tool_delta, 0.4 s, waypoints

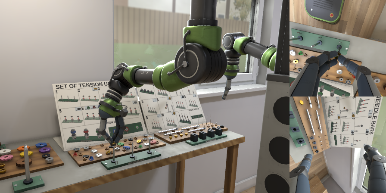R 358 167 1231, -28 72 64, -40 -69 60, 126, tips 0 -75 146, 12 74 147, -12 74 147. L -111 325 871, 5 100 4, -76 6 -64, 0, tips 0 9 145, 12 -9 147, -12 -7 146. Base. Camera 423, 0 19 98, 100 -2 0

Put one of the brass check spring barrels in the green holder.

R499500501i500500500m500500500 L505501500500500501500t500495498i500505498m500504498 B500500500
